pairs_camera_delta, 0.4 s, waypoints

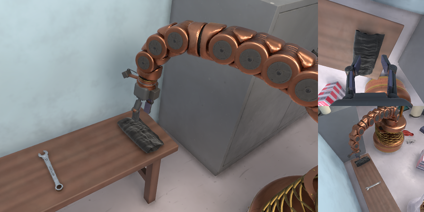R -63 27 966, -18 78 60, 59 -41 70, 55. Camera 1023, 9 -78 -62

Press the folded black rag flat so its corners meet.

position x=-36 y=-9 z=+31 rotation rx=+2.5 ry=-15.9 rz=-3.7
